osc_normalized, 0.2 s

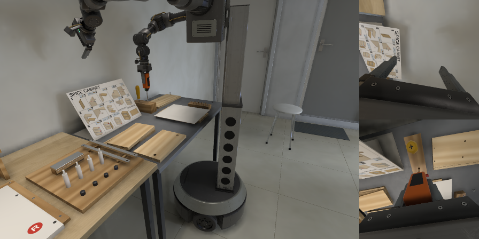R 500 -107 978, 0 0 -100, -23 -97 0, 42. L 625 349 1248, 74 -34 -57, 52 -24 82, 110. Base. Camera -85 1186 1279, 23 -89 -40, -97 -24 -3

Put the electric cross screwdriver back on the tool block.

[0.004, 0.004, -0.115, 0.000, 0.000, 0.000, 0.42, 0.000, 0.000, 0.000, 0.000, 0.000, 0.000, -1.00, 0.000, 0.000, 0.000]
